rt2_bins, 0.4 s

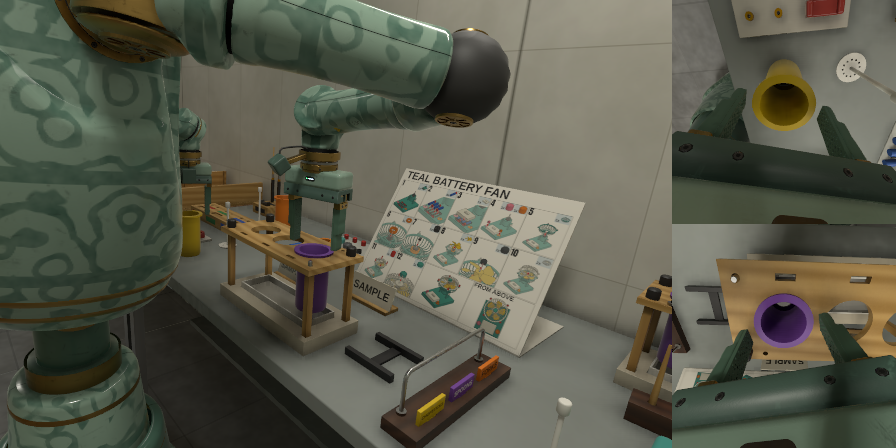R 353 -134 177, 0 0 -100, -27 96 0, 77. L 329 351 119, 0 0 -100, 95 -30 0, 82. Base. Camera -97 -669 395, 66 71 -26, 74 -66 7

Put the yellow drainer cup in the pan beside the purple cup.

0 128 128 128 128 128 128 77 128 127 128 128 128 128 106 128 128 128
